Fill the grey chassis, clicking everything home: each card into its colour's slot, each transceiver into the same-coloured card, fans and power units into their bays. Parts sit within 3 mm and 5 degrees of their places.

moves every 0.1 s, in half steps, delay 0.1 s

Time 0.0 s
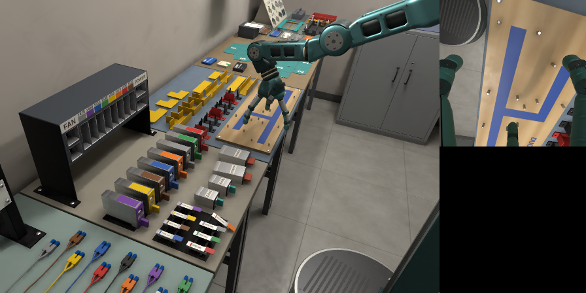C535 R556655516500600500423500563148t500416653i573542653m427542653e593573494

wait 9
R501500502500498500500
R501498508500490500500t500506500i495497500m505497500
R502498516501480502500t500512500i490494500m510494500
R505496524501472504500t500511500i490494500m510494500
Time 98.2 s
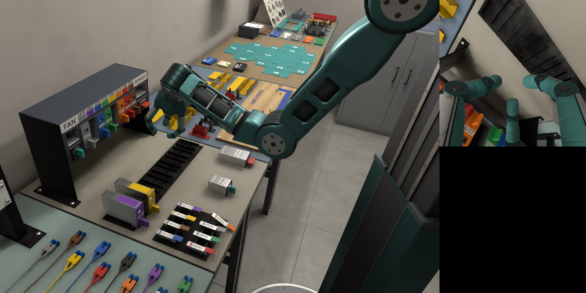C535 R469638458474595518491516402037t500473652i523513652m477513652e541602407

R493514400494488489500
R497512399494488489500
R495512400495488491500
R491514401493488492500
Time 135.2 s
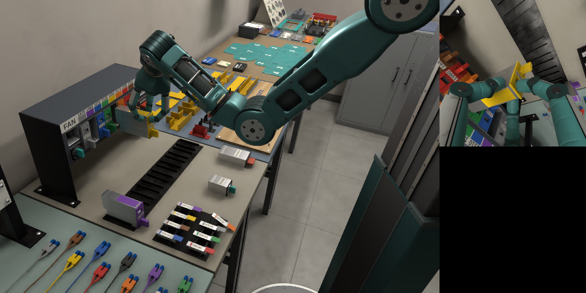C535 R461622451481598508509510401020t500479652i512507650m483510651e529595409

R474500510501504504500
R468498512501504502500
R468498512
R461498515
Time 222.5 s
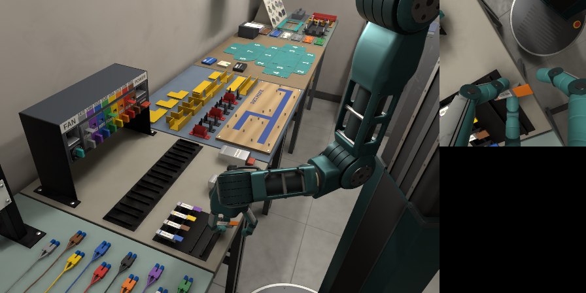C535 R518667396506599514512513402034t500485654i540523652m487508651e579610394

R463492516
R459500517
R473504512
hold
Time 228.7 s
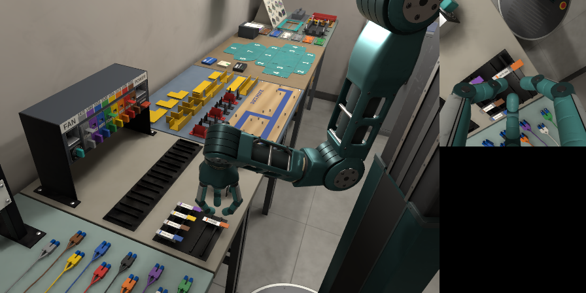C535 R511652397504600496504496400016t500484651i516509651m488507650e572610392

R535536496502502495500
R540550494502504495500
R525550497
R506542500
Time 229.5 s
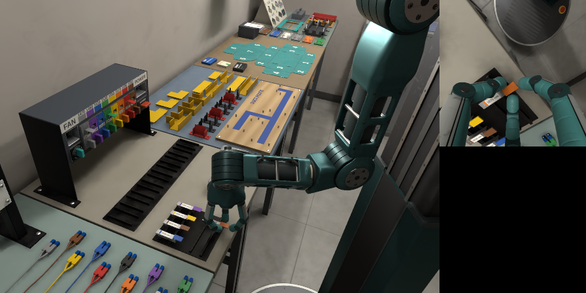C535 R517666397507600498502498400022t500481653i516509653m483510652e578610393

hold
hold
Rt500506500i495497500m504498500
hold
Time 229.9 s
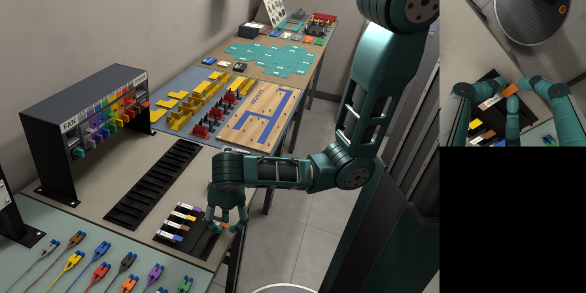C535 R517666397507600498502498400022t500481653i516509653m483510652e578610393

Rt500506500i495497500m504498500
Rt500501500m500500499
Rt500504498i495497497m505497497
Rt500505497i494496496m507496497
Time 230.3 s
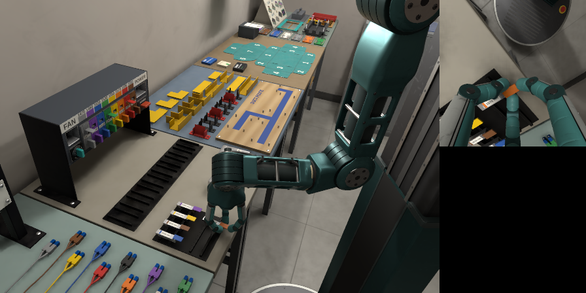C535 R517666397507600498502498400015t500485653i513507654m485509653e578610393

R498484501
R498458501i496498498
R488436513
R471426532500498500500
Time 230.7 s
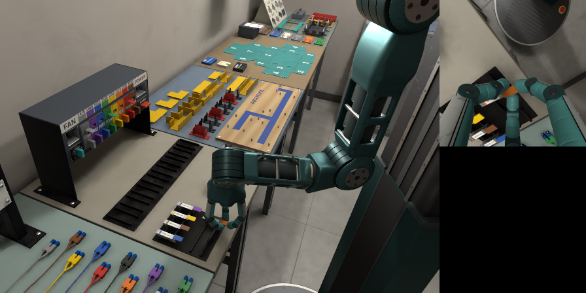C535 R517662397507600498502498400012t500486653i511506652m486508652e578610393

R454430553501498502500
R440446567501498502500
R432456576501496502500
R429460580501496504500
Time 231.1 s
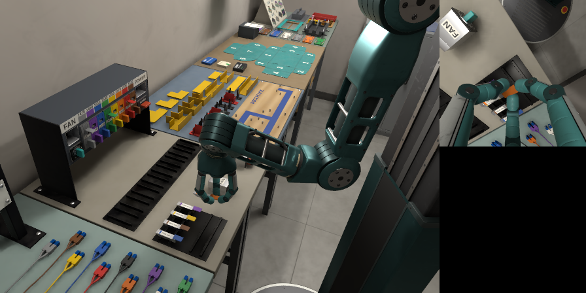C535 R508649407505600497503497400012t500485653i511506652m486508653e569610392

R431460579503496503500
R432460576503496503500
R432460576501496504500t500505498m505496497
R430460577501496504500i497498499m505496497
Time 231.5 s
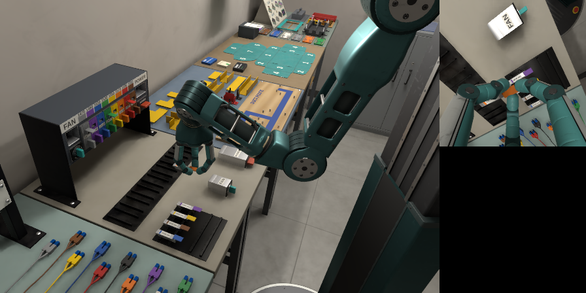C535 R494640423504600498506498400012t500485653i511506652m486508653e553607396

R430460577503498503500m505495497
R431460579504498505500m505495497
R433460578502496506500i497498498m504495497
R432460576501496504500m504495497
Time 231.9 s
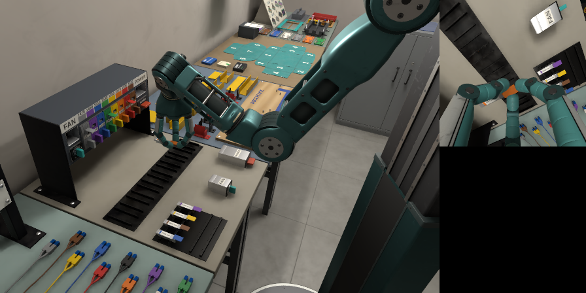C535 R479632440502600499508499400012t500485653i511506652m486508652e537601404

R429462573501498504500m504495497
R426466570501498504500m504495497
R427476557m504495498
R435488539m504495498
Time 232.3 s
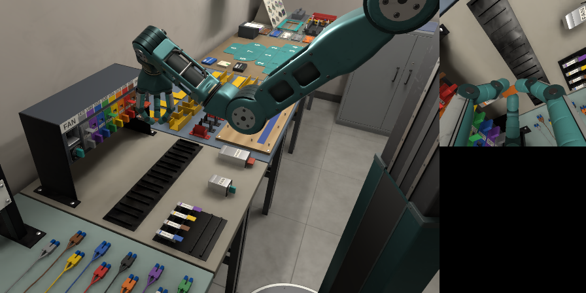C535 R464624456500600500510500401012t500485653i511506652m486508652e523589414

R456496520i498498499m504495498
R481498507t500506497m505495497
Rm505495497
R502500499m505495497
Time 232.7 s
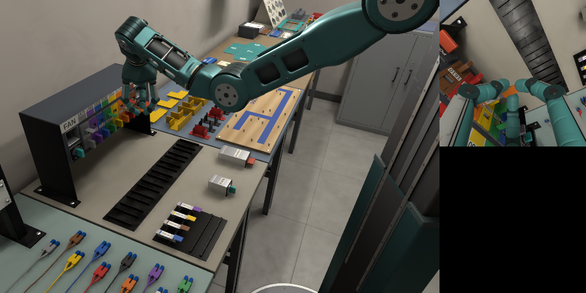C535 R455622462500600500511500401012t500486653i511506652m486508652e516581418

R502502499501498502500t500505498m505495497
R500502500m505495497
Rm505495497
R496500501m505494497
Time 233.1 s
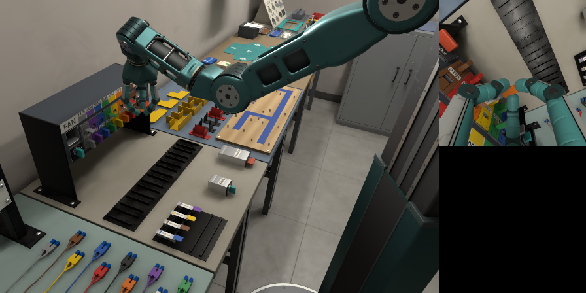C535 R455623462499600500511500401012t500486653i511506652m486508652e516582418

R495502504m505494497
R493504505i498498499m505494497
R491504505m505494497
R491500505i498498499m505494497
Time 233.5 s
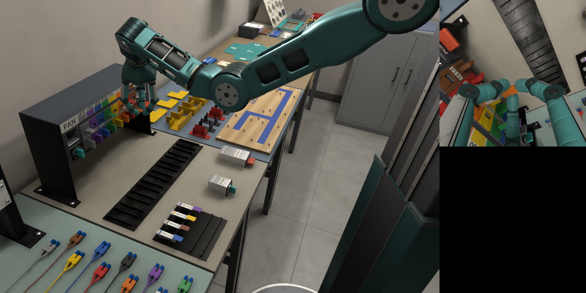C535 R454623462499600500511500401012t500486653i511506652m486508652e515581419

R492498503i498498499m505494497
R494496502i498498499m505494497
Ri498498499m505495497
Ri498498499m505495497
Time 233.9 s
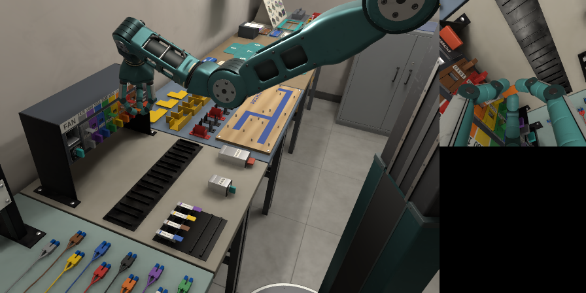C535 R452623463499600500511500401012t500486653i511507652m486508652e514579419

Ri498498499m505495497
Ri498498499m505494497
Ri498498499m505495497
R498498501499500498500i498498499m505495497
R496496501i498498499m505495497
R492496503i498498499m505495497
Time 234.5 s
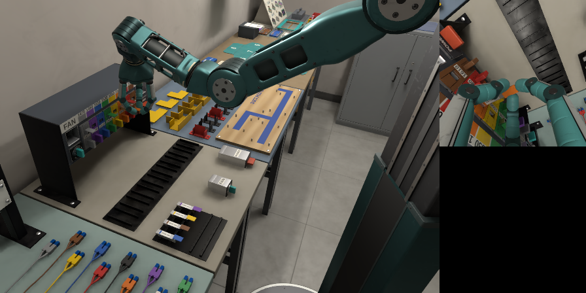C535 R452623463499600500511500401012t500486653i511507652m486508652e514579419

R487500505i498498499m505495497
R483500506i498498499m505495497
R487500505i498498499m505495497
R492500503i498498499m504495497
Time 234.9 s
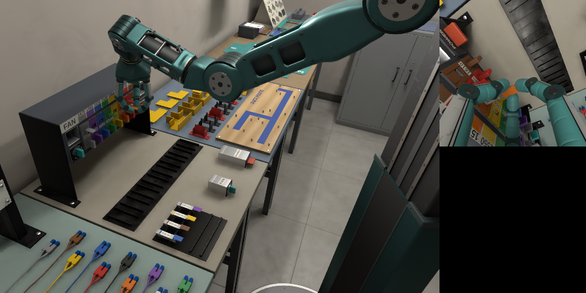C535 R450623464500600500511500401012t500486653i511507652m486508652e512575420

Ri498498499m504495497
Ri498498499m504495498
Ri498498499m504495498
Ri498498499m505495497
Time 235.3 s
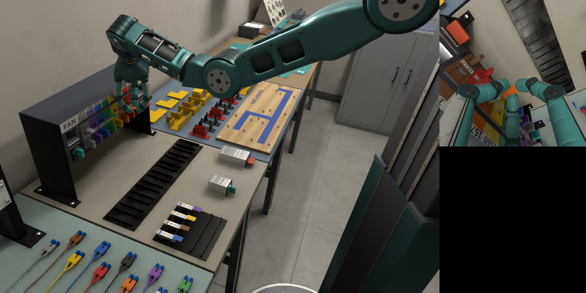C535 R449623465499600500511500401013t500486653i512507652m486508652e511574421

Ri498498499m505494497
R498500501i498498499m505495497
Ri498498499m504495498
Ri498498499m504495498
Rm504495497
Ri498498499m505495497
Rt500504498i498498499m503496498
Rt500501500i499499500m501499500
Rt500499500i501500500m499500500
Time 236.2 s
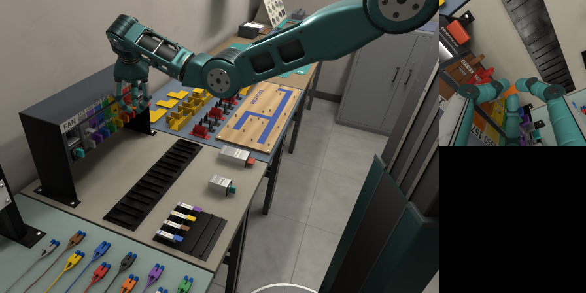C535 R449623465499600500511500401013t500486653i512507653m486508652e511574421

Rt500499500i501501500m499501500
Rt500498500i502501500m498501500
Rt500498500i502501500m498501500
Rt500497500i503502500m497502500
Rm499501500
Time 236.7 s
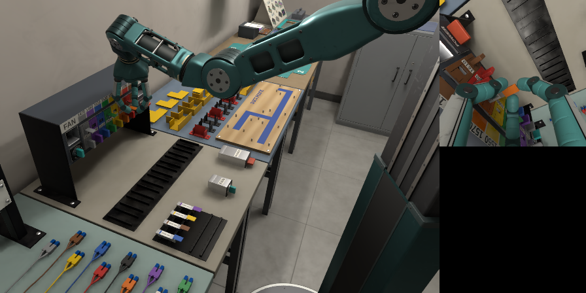C535 R449623465499600500511500401019t500483653i514508653m484509653e511574421

hold
hold
hold
R508502497504504505500
R516502492509510512500m501500500
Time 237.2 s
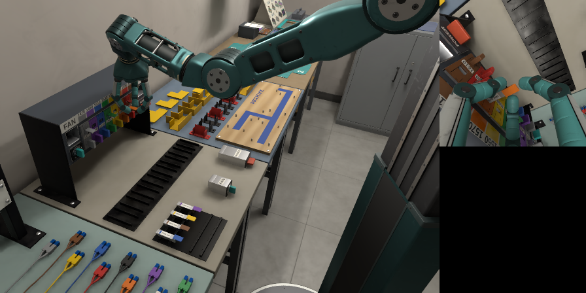C535 R449623465499600500511500401022t500481653i516509653m483510653e511574421

R524502485511516519500
R528502483515520522500
R530504483515522522500
R529504485515522524500
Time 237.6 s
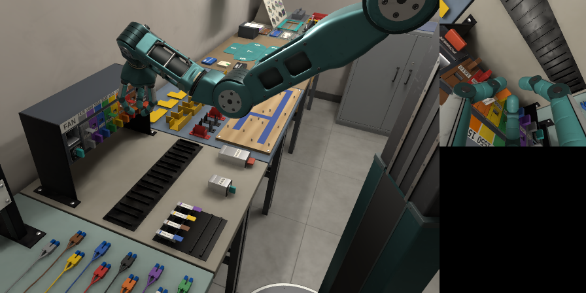C535 R453623463488599509500509400022t500481653i516509653m483510653e519585415

R524504495515522524500
R517508506515522522500
R513508512514520520500
R510508511513516519500
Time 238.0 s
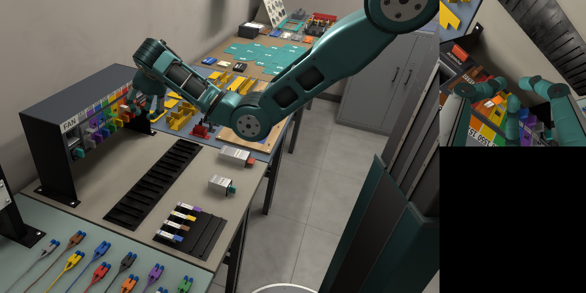C535 R457624462473594523482519403022t500481653i516509653m483510653e528594410

R501506508509512514500
R490504508505508507500
R480502510503504503500
R474500510
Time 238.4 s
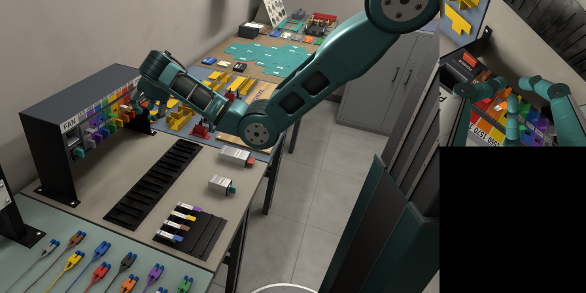C535 R458625464467589532471523407022t500481653i516509653m484509652e531597408

R469500509
R464502511m492505503
R464504511m491505504
R462502514500500500500m486508507
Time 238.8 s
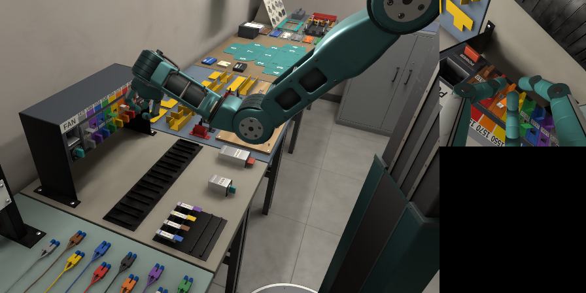C535 R453625465467588533471523407014t500481653i516509653m493504647e527594409

R462504512m483510508
R464504511m480511509
R474504505m481511508
Rm476514510
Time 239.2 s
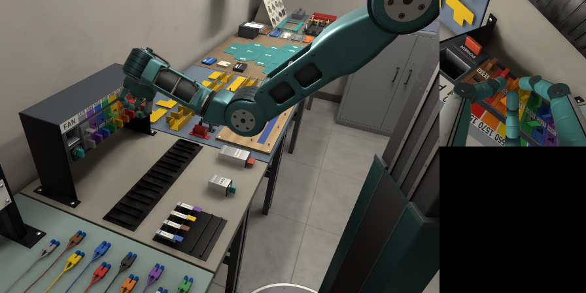C535 R448624466467588533471524407013t500481653i516509653m494503646e523590410

R481504507m473516511
Rm471517511
R485504506m468518511
R506506498m466520511
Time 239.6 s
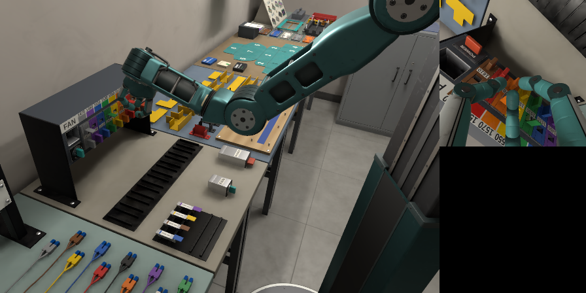C535 R449624466467588533470524407014t500481653i516509653m494504647e522590410

R529506485m465520510
R556510466497498499500m468519508
R576512451496496495500
R581520438493494488500m508496498
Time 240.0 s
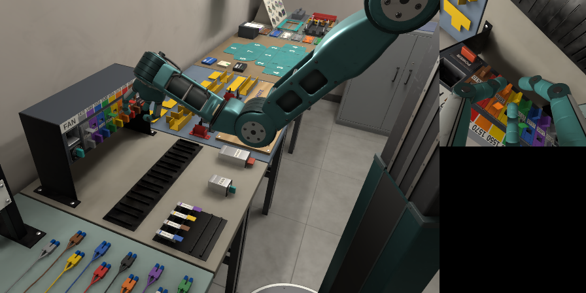C535 R457626462466589532471523407039t500481653i516509653m461522658e530596407

R574530428489492483500m521488495
R562540419485488478500m522488495
R553546418483486477500m513492496
R547548419483486477500
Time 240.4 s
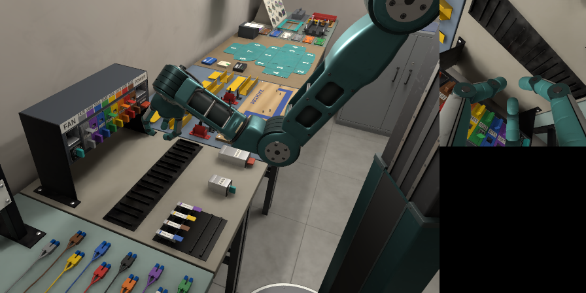C535 R472632446476594523481518404025t500481653i516509653m479512654e541603401

R547548419483486477500
R550546417483486477500
R552546417483488477500
R549546420483488477500
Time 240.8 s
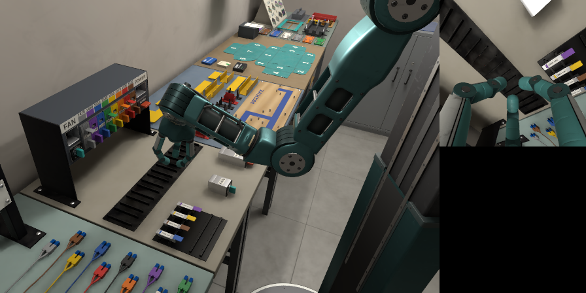C535 R482642428490599509493509401022t500481653i516509653m483510653e548606396

R544544424483488478500
R538536437487488481500
R529526453491492486500
R516516473495496491500
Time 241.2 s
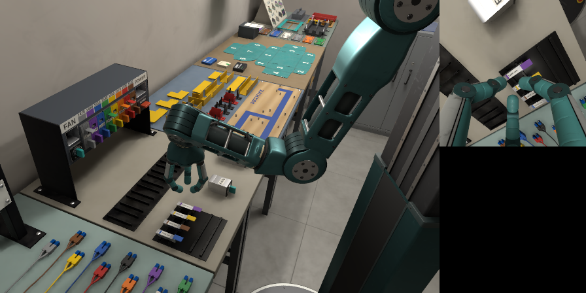C535 R492651413504600499501499400022t500481653i516509653m483510653e553608393

R505506492497498497500
hold
hold
hold
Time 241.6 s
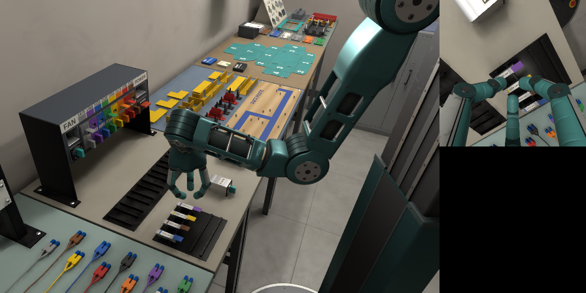C535 R493652411507600497503497400022t500481653i516509653m483510653e554608393

R522524496
R542546493500502500500
R536552493
R514546497
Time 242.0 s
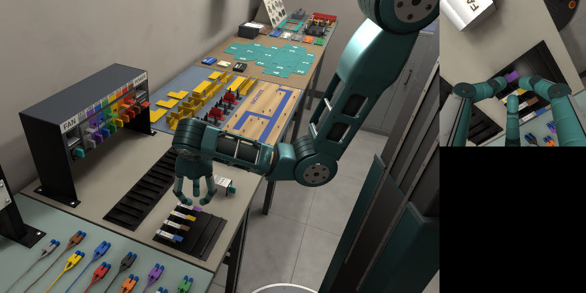C535 R498658410507600497502497400022t500481653i516509653m483510653e559609393

R500540500
R498534501
R498520501
hold
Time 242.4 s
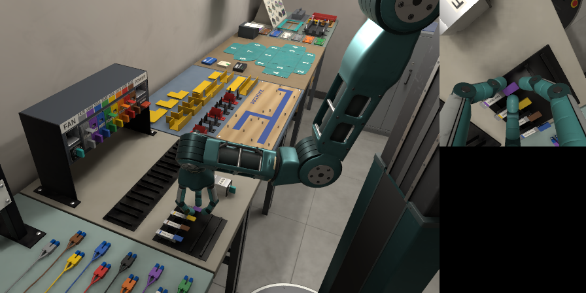C535 R499666410507600497502497400022t500481653i516509653m483510653e561609392

hold
hold
hold
Rt500504500i496498500m503499500
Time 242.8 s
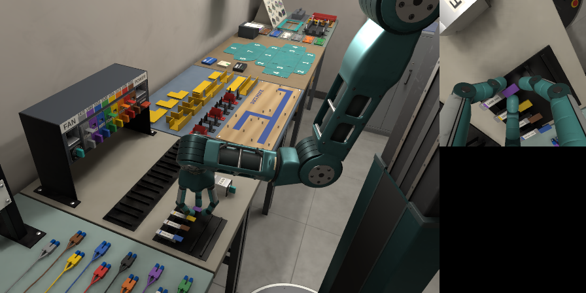C535 R499666410507600497502497400022t500481653i516509653m483510653e561609392

Rt500506500i495497500m504497500
Rt500506499i494497499m505497500
Rt500502499m501500500
Rt500504498i495497497m505497497
